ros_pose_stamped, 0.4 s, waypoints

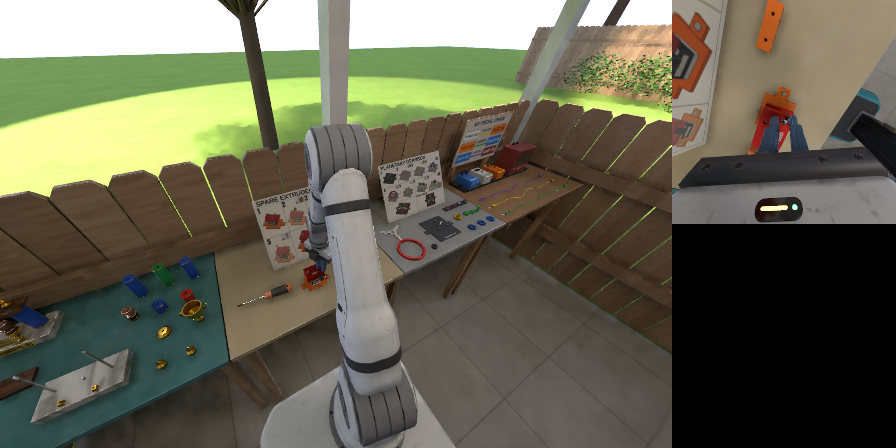R 507 -100 89, -1 0 -100, -89 -45 0, 14. Base. Camera -2 110 768, 67 -36 -65, -47 -88 0
pose: {position: {x: 0.5070, y: -0.0998, z: 0.0893}, orientation: {x: -0.851, y: 0.525, z: 0.004, w: 0.000}}
gripper: {position: 0.0138}
base: {forward: 0.0000, left: 0.0000, turn_left: 0.000}

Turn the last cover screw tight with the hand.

pose: {position: {x: 0.5066, y: -0.1000, z: 0.0891}, orientation: {x: -0.979, y: 0.202, z: 0.004, w: -0.002}}
gripper: {position: 0.0000}
base: {forward: -0.0002, left: 0.0000, turn_left: 0.000}
